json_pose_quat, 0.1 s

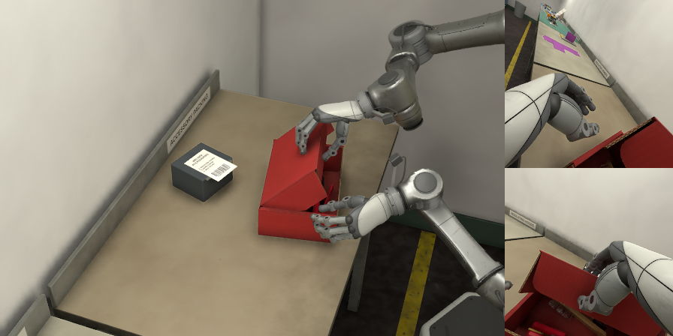R 639 0 984, 34 25 -91, 94 -3 35, 39, tips 14 22 134, 25 77 136, 7 79 135, -12 79 132. L 615 161 932, 87 -33 -38, -33 -94 5, 24, tips 15 -30 135, 25 -70 136, 7 -71 135, -11 -71 132. Base. Camera 654 1302 1979, 8 -77 -63, -99 -11 1
{"right": {"position": [0.639, 0.000, 0.984], "rotation": [0.035, 0.686, 0.695, 0.214], "gripper": 0.039, "thumb": [0.014, 0.022, 0.134], "index": [0.025, 0.077, 0.136], "middle": [0.007, 0.079, 0.135], "ring": [-0.012, 0.079, 0.132]}, "left": {"position": [0.615, 0.161, 0.932], "rotation": [0.113, 0.820, -0.128, 0.547], "gripper": 0.024, "thumb": [0.015, -0.030, 0.135], "index": [0.025, -0.070, 0.136], "middle": [0.007, -0.071, 0.135], "ring": [-0.011, -0.071, 0.132]}, "base": [0.000, 0.000, 0.000]}

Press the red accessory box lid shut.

{"right": {"position": [0.638, 0.000, 0.982], "rotation": [0.046, 0.683, 0.695, 0.221], "gripper": 0.024, "thumb": [0.014, 0.026, 0.134], "index": [0.025, 0.074, 0.135], "middle": [0.007, 0.076, 0.134], "ring": [-0.012, 0.076, 0.131]}, "left": {"position": [0.629, 0.167, 0.937], "rotation": [0.097, 0.815, -0.205, 0.533], "gripper": 0.039, "thumb": [0.014, -0.022, 0.135], "index": [0.025, -0.079, 0.136], "middle": [0.007, -0.079, 0.135], "ring": [-0.011, -0.079, 0.132]}}
